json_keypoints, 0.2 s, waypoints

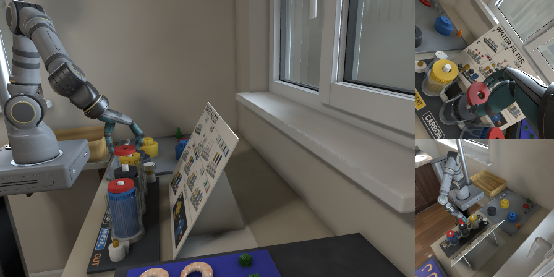R 364 -207 197, -1 1 -100, 96 26 0, 50, tips 13 8 105, 17 71 105, 3 71 105. Base. Camera 484 -1009 449, 12 95 -29, 99 -14 -5
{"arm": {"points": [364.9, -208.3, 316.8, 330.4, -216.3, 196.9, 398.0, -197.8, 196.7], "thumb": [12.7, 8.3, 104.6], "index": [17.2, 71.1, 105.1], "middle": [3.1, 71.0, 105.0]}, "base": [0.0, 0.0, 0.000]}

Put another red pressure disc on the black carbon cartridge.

{"arm": {"points": [363.8, -219.3, 301.6, 337.3, -226.4, 181.6, 390.8, -211.8, 181.7], "thumb": [13.7, 29.6, 101.4], "index": [16.8, 56.4, 103.5], "middle": [3.5, 63.5, 104.0]}}
